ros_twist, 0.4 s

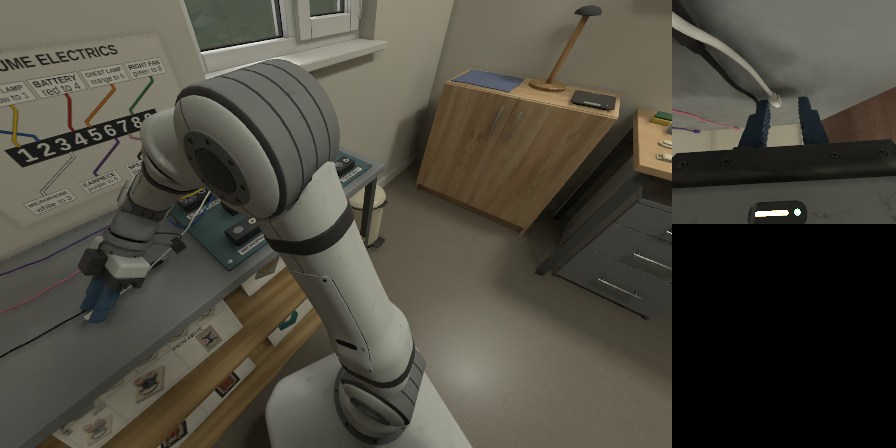R 362 430 821, -37 67 -64, -88 -48 0, 30. Base. Camera -3 116 1245, 63 -29 -71, -42 -91 0

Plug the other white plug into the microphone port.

twist: {linear: {x: 0.003, y: 0.001, z: -0.013}, angular: {x: 0.00, y: 0.00, z: 0.00}}
gripper: {position: 0.030}
cmd_vel: {linear: {x: 0.000, y: 0.000}, angular: {z: 0.000}}
